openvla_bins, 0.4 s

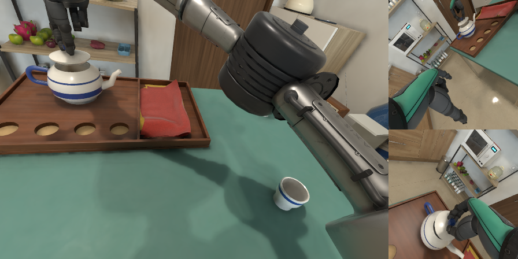R -286 -189 408, -20 74 64, -60 -61 52, 12, tips 15 32 124, 25 59 126, 5 60 125, -10 42 56, -22 42 51. L -526 34 72, -19 74 65, -6 65 -76, 69, tips 15 11 123, 15 -103 124, 6 -44 75, -10 -40 66, -21 -39 59. Base. Head -29 20. Camera 324, 19 -74 -64

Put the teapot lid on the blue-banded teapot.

127 132 131 128 128 128 1 128 128 128 127 128 127 128 128 128 127 129 128 128 128 128 128 128 128 128 128 128 184 128 128 128 128 128 128 128 128 128 128 128 128 128 128 128 128 128 128 128 128
